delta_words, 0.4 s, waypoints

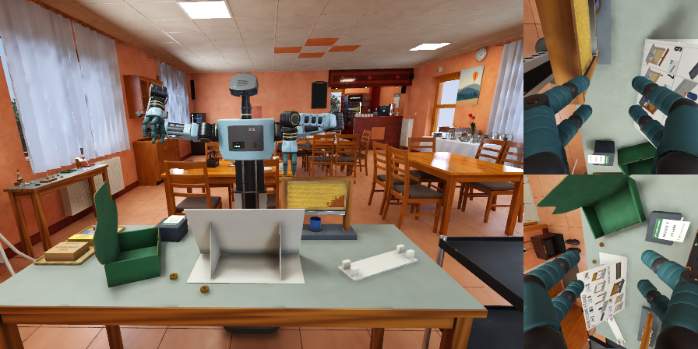R -478 102 1123, -2 90 -44, 4 44 90, 63, tips 19 -40 131, 19 39 131, -19 39 131, -19 -39 131. L 116 252 1089, 0 100 0, -4 0 -100, 43, tips 18 29 131, 19 -30 131, -19 -30 131, -19 29 131. Base. Camera 590, 0 24 97, 100 2 0

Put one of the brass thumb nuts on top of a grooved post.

R left 2 down 1 tipaway 0 close 1t500500500i500501500m500501500r500499500 L left 1 down 1 tipaway 0 open 1t500500500i500499500m500499500r500500500 B551392502
